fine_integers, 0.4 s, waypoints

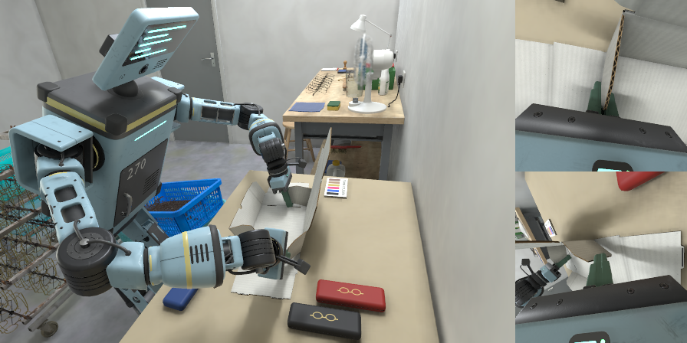R 600 -173 877, 12 72 -69, -2 -69 -72, 0. L 547 140 837, 25 1 -97, 1 -100 -1, 3. Base. Camera 756 -799 1452, -29 85 -45, 96 28 -8
60030,-17274,87656,-23284,766,-1291,0,54750,14014,83687,-31096,-180,-3984,294,0,0,0

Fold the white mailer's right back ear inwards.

55951,-14246,86886,-24919,1442,-3710,0,54626,13744,82290,-31116,144,-3849,0,-2,8,5
